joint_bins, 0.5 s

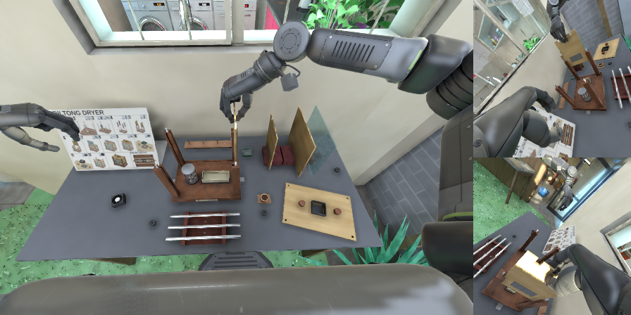R joints 103 33 -98 94 125 -51 -39, 450 -7 383, 3 10 -99, 0 99 10, 0, tips 16 38 124, 25 53 126, 7 54 125, -10 42 56, -22 41 51. L joints 93 94 -87 94 131 -69 -61, 379 449 372, 12 -17 -98, -56 80 -20, 40, tips 15 -19 124, 24 -74 126, 6 -74 125, -10 -40 66, -22 -39 60. Torso joints 370. Base. Head -2 54. Camera 66 0 712, 59 -2 -81, -3 -100 0

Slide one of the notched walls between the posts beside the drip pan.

103 128 119 131 111 150 120 0 128 128 128 128 128 128 128 128 128 128 128 128 128 128 128 128 128 128 128 128 128 128 105 128 128 128 128 128 128 128 128 128 128 128 128 128 128 128 128 128 128 128 128 128
